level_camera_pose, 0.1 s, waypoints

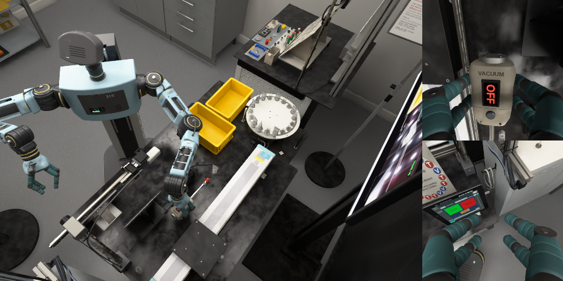R -579 1064 432, 26 82 -51, -89 0 -47, 35, tips 18 -25 131, 19 25 131, -19 25 131, -19 -25 131. L -63 1190 398, 8 99 -6, -77 10 63, 53, tips 19 34 130, 19 -34 131, -19 -35 131, -19 34 131. Base. Camera 2110, 5 85 53, 100 -5 0
R355766358526582449411500453035t500500500i500500500m500500500r500500500 L484797349508599494423510563053t500500500i500500500m500500500r500500500 B500500500

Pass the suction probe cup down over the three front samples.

R355766358526582450411500454035m500501500 L484814350502599488423509564037t500488498i500522495m500521495r500477495
